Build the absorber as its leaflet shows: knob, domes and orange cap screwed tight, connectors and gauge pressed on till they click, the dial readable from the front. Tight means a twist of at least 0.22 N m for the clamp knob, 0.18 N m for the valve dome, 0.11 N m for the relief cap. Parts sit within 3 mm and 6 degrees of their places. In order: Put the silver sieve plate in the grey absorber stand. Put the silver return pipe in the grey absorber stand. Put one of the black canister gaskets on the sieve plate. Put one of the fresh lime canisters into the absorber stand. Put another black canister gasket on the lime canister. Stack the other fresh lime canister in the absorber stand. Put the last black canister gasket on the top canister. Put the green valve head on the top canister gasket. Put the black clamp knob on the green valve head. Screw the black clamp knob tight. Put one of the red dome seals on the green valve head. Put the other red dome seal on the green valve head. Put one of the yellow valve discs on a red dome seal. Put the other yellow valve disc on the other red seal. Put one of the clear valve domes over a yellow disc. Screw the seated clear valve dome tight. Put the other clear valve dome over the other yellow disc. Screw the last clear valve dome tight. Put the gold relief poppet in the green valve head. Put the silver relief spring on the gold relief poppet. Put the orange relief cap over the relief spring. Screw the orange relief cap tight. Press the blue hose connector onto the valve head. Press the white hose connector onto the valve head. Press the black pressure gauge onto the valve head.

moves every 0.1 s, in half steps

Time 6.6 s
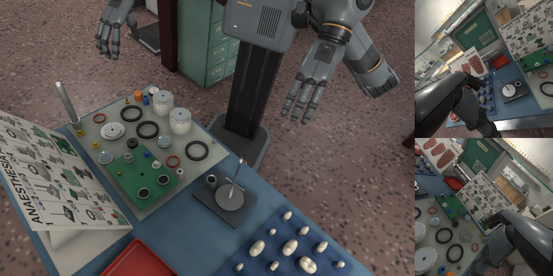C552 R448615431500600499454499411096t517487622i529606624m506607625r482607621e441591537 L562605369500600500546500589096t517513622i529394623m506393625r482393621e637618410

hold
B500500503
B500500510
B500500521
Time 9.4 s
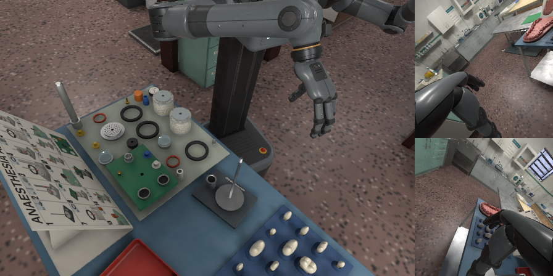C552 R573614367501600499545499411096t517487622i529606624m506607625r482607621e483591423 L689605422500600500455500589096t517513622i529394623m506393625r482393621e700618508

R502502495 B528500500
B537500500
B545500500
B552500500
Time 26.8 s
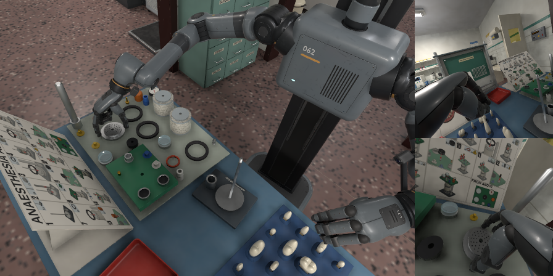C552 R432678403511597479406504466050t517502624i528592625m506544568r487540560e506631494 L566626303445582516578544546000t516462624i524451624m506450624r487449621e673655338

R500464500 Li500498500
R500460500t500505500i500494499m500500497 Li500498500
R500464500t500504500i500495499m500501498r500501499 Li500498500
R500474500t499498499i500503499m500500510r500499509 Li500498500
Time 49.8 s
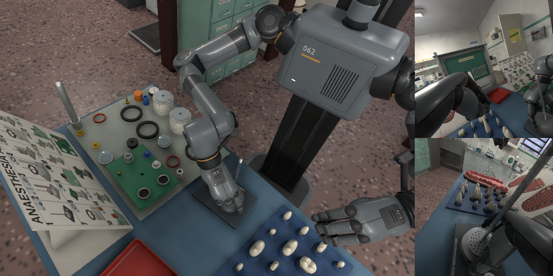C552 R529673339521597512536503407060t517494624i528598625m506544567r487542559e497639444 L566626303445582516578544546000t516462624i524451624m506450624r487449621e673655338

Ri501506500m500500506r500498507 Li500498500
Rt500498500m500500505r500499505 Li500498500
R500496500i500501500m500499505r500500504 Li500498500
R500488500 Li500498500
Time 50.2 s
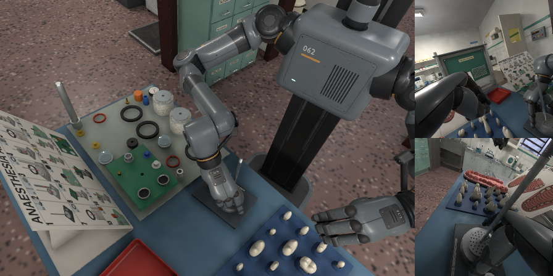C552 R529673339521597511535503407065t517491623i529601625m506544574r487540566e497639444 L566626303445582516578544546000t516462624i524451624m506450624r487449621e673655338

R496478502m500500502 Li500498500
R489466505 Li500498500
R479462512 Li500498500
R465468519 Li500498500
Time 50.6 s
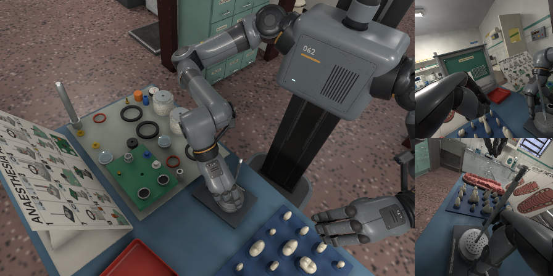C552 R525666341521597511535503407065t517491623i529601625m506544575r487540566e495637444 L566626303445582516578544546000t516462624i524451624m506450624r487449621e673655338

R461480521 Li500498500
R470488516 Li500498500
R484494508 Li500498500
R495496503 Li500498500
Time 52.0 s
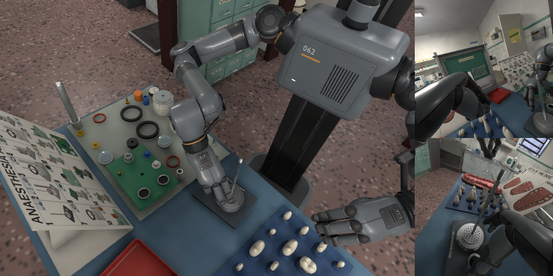C552 R520663344521597511535503407096t516487622i529606623m506598625r487540566e494634448 L566626303445582516578544546000t516462624i524451624m506450624r487449621e673655338

Rm500513500 Li500498500
Li500498500
R500494500 Li500498500
R500482500m500501500 Li500498500
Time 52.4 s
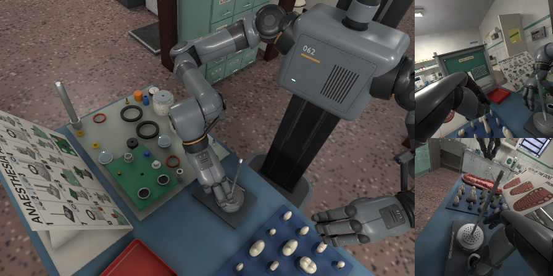C552 R520663344521597511535503407096t516487622i529606623m506606625r487540566e494634448 L566626303445582516578544546000t516462624i524451624m506450624r487449621e673655338

R493468503500502500500t500505502i499490502m500495500 Li500498500
R479454512500506500500t500510502i498484502m500489500 Li500498500
R456452523501512502500t500511502i498484501m500489500 Li500498500
R429464538500518504500t500511501i499489500m500489500 Li500498500
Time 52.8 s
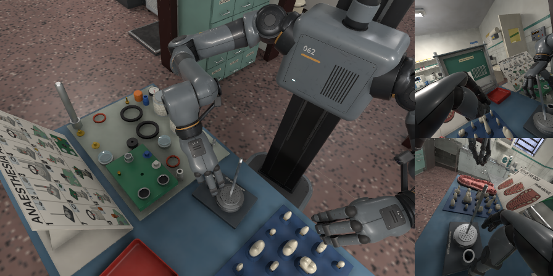C552 R515654346521597510531504405083t517496624i528592625m506597625r487540566e492630450 L566626303445582516577544546000t516462624i524451624m506450624r487449621e673655338

R412474548500522504500t500511500i499490500m500488500e489468561 Li500498500
R409478550501522506500t500509500i499488500m500488500 Li500498500
R407478551501524506500t500509500i499489500m500488500 Li500498500
R409480550501524506500t500510500i500496500m500489500 Li500498500
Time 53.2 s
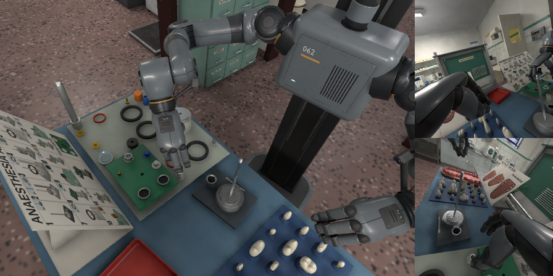C552 R492648358518598506511504401055t517508624i526577625m506582625r487540566e491624464 L566626303445582516578544546000t516462624i524451624m506450624r487449621e673655338

R409480550501522506500t500509500i500497500m500495500 Li500498500
R408478548503522505500t500498500m500499500 Li500498500
R408478548503524505500t500501499i500496499m500497499r500500499 Li500498500
R409480550501524506500t500502500i500499500m500498500r500500501 Li500498500
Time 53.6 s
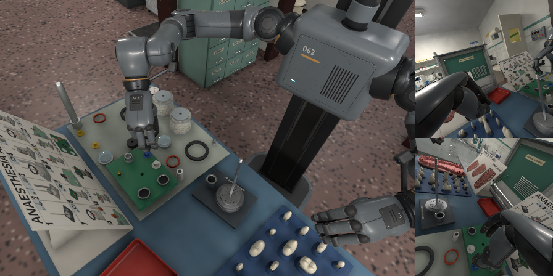C552 R472643369515599504494505400047t517512624i526575624m506577624r487540566e491618473 L566626303445582516578544546000t516462624i524451624m506450624r487449621e673655338

R409480550501524506500 Li500498500
R407478551501524506500t500501500r500500501 Li500498500
R409478550501524506500t500505499i500498499m500497499r500500499 Li500498500
R406478549502524508500t500502500i500501500m500500499r500501500 Li500498500
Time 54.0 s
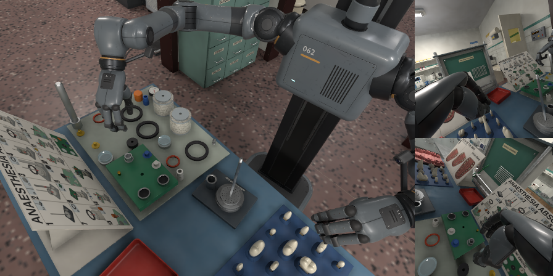C552 R452639380511599502475504403041t517517623i526574624m506575624r487540566e492614478 L566626303445582516578544546000t516462624i524451624m506450624r487449621e673655338

R408480548502522508500t500502500i500501500m500501500e500474509 Li500498500
R409478550501522506500r500500501 Li500498500
R409478550501524506500m500501501 Li500498500
R408478548501524506500 Li500498500
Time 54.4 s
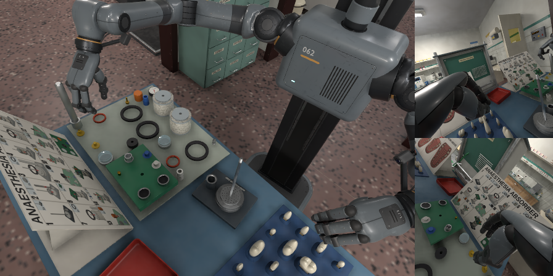C552 R431634391507600501459503409043t517517624i526576625m506577625r487540567e492609479 L566625303445582516577544546000t516462624i524451624m506450624r487449621e673655338

R408480548501524506500 Lt501496499i500498500
R408480548502524508500 Li500498500
R412480548502522508500 Li500498500
R417480544501522506500 Li500498500
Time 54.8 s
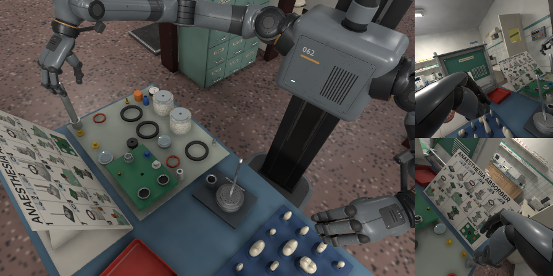C552 R414630400503600500445502416043t517517624i526576625m506577625r487540567e491608475 L566626303445582516578544546000t516462624i524451624m506450624r487449621e673655338

R432484534501518506500 Li500498500
R454490524500512504500 Li500498500
R475494512500506504500 Li500498500
R491496504 Lt501497499i500498500
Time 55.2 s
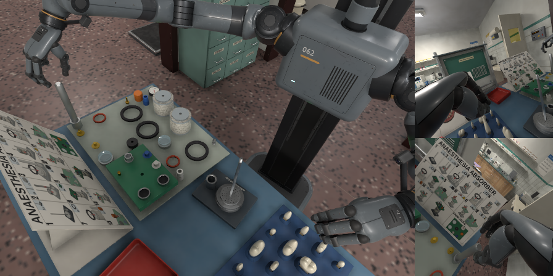C552 R403627406500600500437500422043t517517624i526576625m506577625r487540567e489607470 L566626303445582516578544546000t516462624i524451624m506450624r487449621e673655338

Li500498500
R500500500 Li500498500
Li500498500
Li500498500
Li500498500
Li500498500
Li500498500
Li500498500
Li500498500
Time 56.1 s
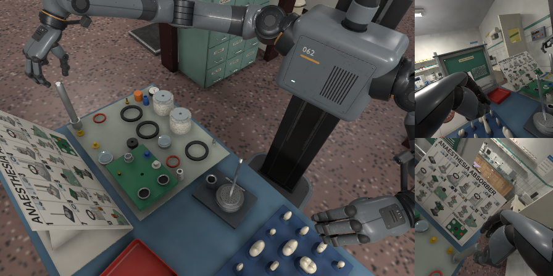C552 R402627406500600500437500422043t517517624i526576625m506577625r487540567e489607470 L566626303445582516578544546000t516462623i524451624m506450624r487449621e673655338

R499502503 Li500498500
R498510505 Li500498500
R497520508 Li500498500
R499534507 Li500498500
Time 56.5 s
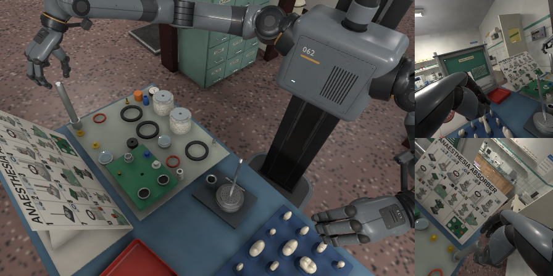C552 R402630407500600500437500422043t517517624i526576625m506577625r487540567e489608471 L566626303445582516578544546000t516462623i524451624m506450624r487449621e673655338

R499542503 Li500498500
R500542500 Li500498500
R500534500 Li500498500
R502526499 Lt500497499i500498500
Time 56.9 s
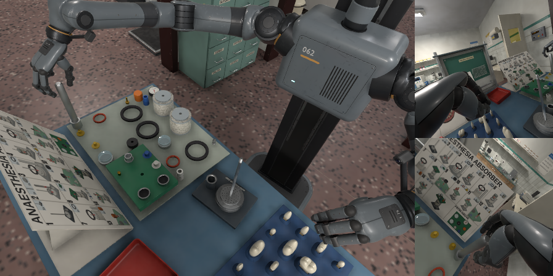C552 R402638408500600500437500422042t517517624i526576625m506577625r487540567e490611473 L566626303445582516578544546000t516462623i524451624m506450624r487449621e673655338

R502516499 Li500498500
R500506500 Li500498500
Li500498500
Li500498500
Rt500505500i500495500m500494500 Li500498500
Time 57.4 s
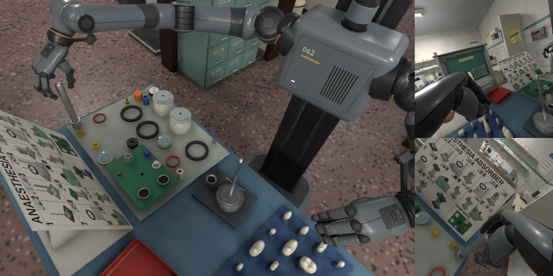C552 R402640407500600500437500422042t517517624i526576625m506576625r487540567e490612473 L566626303445582516578544546000t515462623i524451624m506450624r487449621e673655338

Li500498500
Rt500505500i500495500m500494500 Li500498500
Rt500504500i500495500m500494500 Li500498500
Rt500504500i500495500m500494500 Li500498500
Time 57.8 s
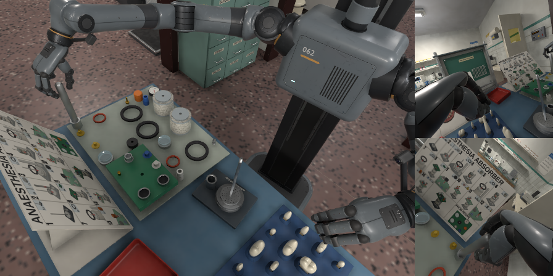C552 R402640407500600500437500422029t517523624i526569625m506568625r487540567e490612473 L566626303445582516578544546000t515462623i524451624m506450624r487449621e673655338

Rt500504500i500495500m500494500 Li500498500
Rt500505500i500495500m500494500 Li500498500
Rt500505500i500495500m500494500 Li500498500
Rt500505500i500495500m500494500 Li500498500
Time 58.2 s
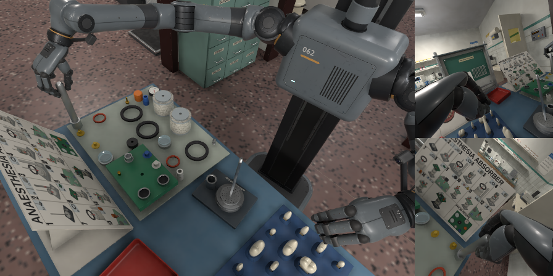C552 R402640407500600500437500422018t517528624i525563625m506561625r487540567e490612473 L566626303445582516578544546000t515462623i524451624m506450624r487449621e673655338

Rt500505500i500495500m500494500 Li500498500
Rt500502499i500499499m500498499 Li500498500
Rt501509498i500497499m500496498r500500498 Li500498500
Rt501515495i500494498m500494496r500500497 Li500498500
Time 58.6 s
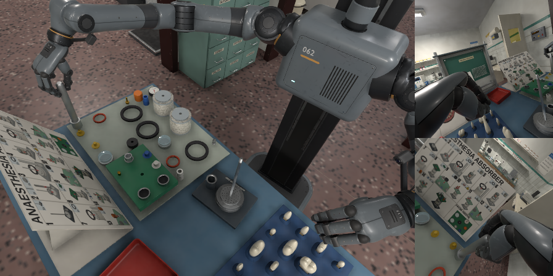C552 R402640407500600500437500422016t517529624i525562625m506559625r487540567e490612473 L566626303445582516578544546000t515462623i524451624m506450624r487449621e673655338

Rt502517495i499493498m500493496 Li500498500
R500496500t501517495i499491497m500492496r500500497 Li500498500
R500486500t501515495r500500497 Li500498500
R500476500r500500497e499486498 Li500498500
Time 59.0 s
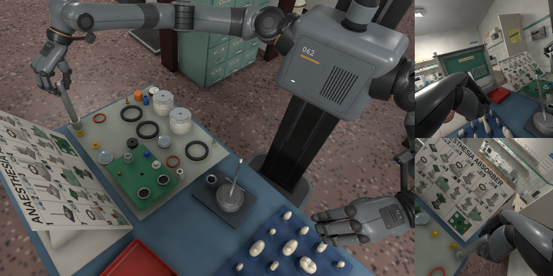C552 R402639407500600500437500422013t517531623i525562624m506559624r487540562e490611473 L566626303445582516578544546000t515462623i524451624m506450624r487449621e673655338

R500468500r500500497e496480495 Lt501497499i500498500
R502464499 Li500498500
R503462501r500500497 Li500498500
R500464500 Li500498500
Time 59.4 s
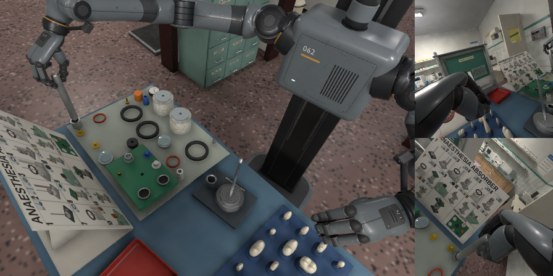C552 R402631408500600500437500422013t517531623i525562624m506559624r487540559e490608472 L566626303445582516578544546000t516462623i524451624m506450624r487449621e673655338

R500470500 Li500498500
R502480499r500501498 Li500498500
R501490502 Li500498500
Li500498500
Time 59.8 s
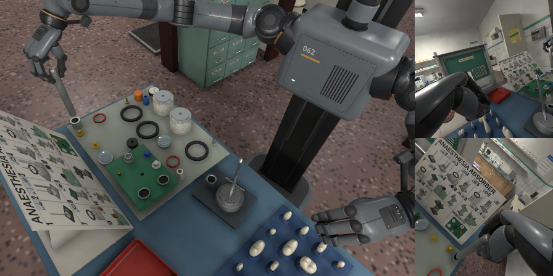C552 R402628408500600500437500422013t517531623i525562624m506559624r487541557e489606471 L566626303445582516578544546000t516462623i524451624m506450624r487449621e673655338

Rm500492497r500502499 Li500498500
Li500498500
Li500498500
Li500498500
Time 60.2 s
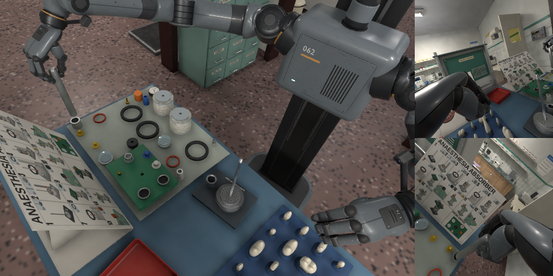C552 R402628408500600500437500422013t517531623i525562624m506559625r486543556e489606471 L566626303445582516578544546000t516462623i524451624m506450624r487449621e673655338

R505498497 Li500498500
R514498493500498500500 Li500498500
R533496485500492500500 Li500498500
R558494473500484500500 Li500498500
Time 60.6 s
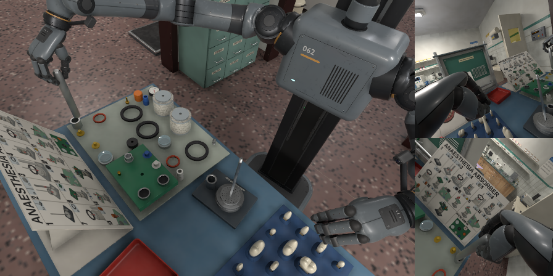C552 R407627405500600500440500420013t517531623i525562624m506559625r486543556e490606473 L566626303445582516578544546000t516462623i524451624m506450624r487449621e673655338

R576490464500480500500 Li500498500
R587490459501478497500 Li500498500
R591490455501476497500 Li500498500
R593490454499476498500e508490523 Li500498500
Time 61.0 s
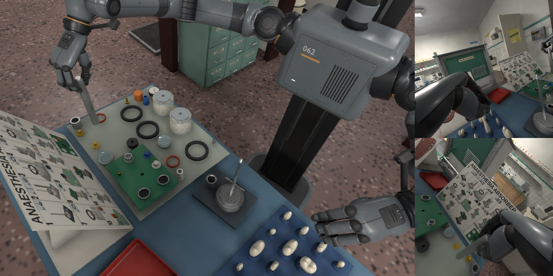C552 R426625396500600500455500411013t517531623i525562624m506559625r486543556e492606480 L566626303445582516578544546000t516462623i524451624m506450624r487449621e673655338

R594490456499476498500 Li500498500
R594490456499474498500 Li500498500
R594490456499474498500 Li500498500
R593490454499476498500 Li500498500
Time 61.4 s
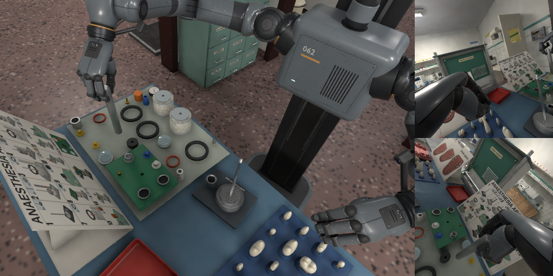C552 R444624387500600500470500405013t517531623i525562624m506559625r486543556e493605483 L566626303445582516578544546000t516462623i524451624m506450624r487449621e673655338

R593490454499476498500 Li500498500
R594490456499476498500 Li500498500
R594490456499476498500 Li500498500
R591490455500474500500 Li500498500
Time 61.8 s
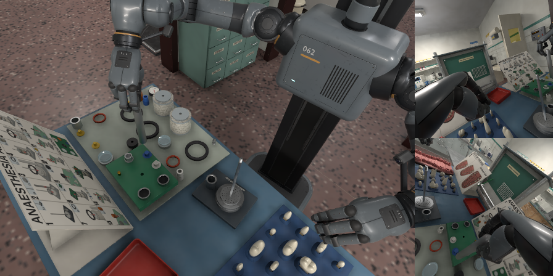C552 R467622376500600500490500400013t517531623i525562624m506559625r486543556e492607480 L566626303445582516578544546000t516462623i524451624m506450624r487449621e673655338

R591490455500474500500 Li500498500
R592492456499476498500 Li500498500
R594490456499476498500 Li500498500
R594490456499476498500t503515496 Li500498500
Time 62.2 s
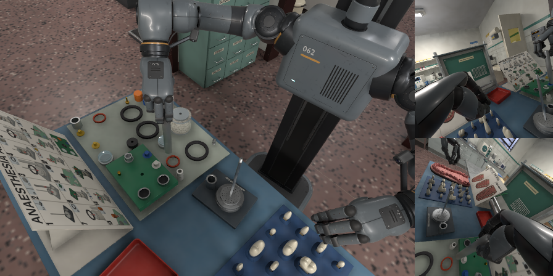C552 R487620366500600500509500400013t517531623i525562624m506559625r486543556e490609472 L566626303445582516578544546000t516462623i524451624m506450624r487449621e673655338

R593490454499476498500 Li500498500
R591490455500476500500 Li500498500
R591490455500476500500 Li500498500
R592492456499476498500 Li500498500
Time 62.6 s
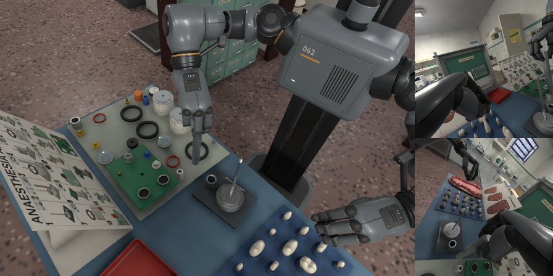C552 R504618357500600501525501403013t518530623i525562624m506558625r486543556e487611459 L566626303445582516578544546000t516462623i524451624m506450624r487449621e673655338

R580502462499478498500 Li500498500
R551524476499486498500 Li500498500
R524538489499494498500 Li500498500
R506536499t501516496 Li500498500
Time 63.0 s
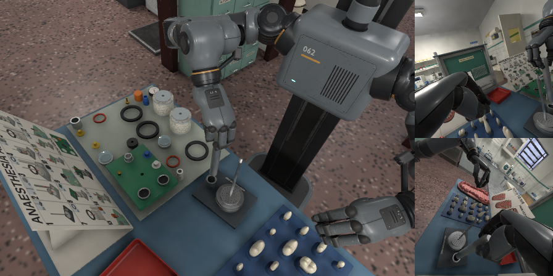C552 R517624351501600501535501406013t518530623i525562624m506558625r486543556e487614451 L566626303445582516578544546000t516462623i524451624m506450624r487449621e673655338

R501524502 Li500498500
R500510500 Li500498500
R500502500 Li500498500
Li500498500
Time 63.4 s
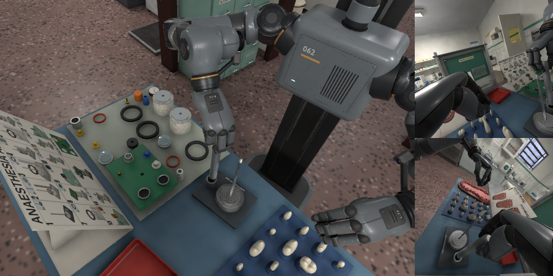C552 R517626351501600501535500406013t517530624i525562624m506558625r486543556e488616452 L566626303445582516578544546000t516462623i524451624m506450624r487449621e673655338

Li500498500
Li500498500
Li500498500
Li500498500
Li500498500
R500504500 Li500498500
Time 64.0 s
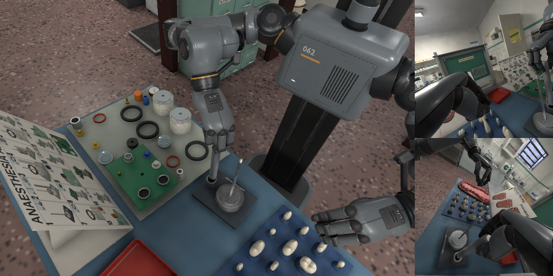C552 R516626352501600501535500406013t517530624i525562624m506558625r486543556e488616453 L566626303445582516578544546000t516462623i524451624m506450624r487449621e673655338

R499510498501500502500 Li500498500
R499516498503500501500 Li500498500
R499518498 Li500498500
R500518500e501500506 Li500498500
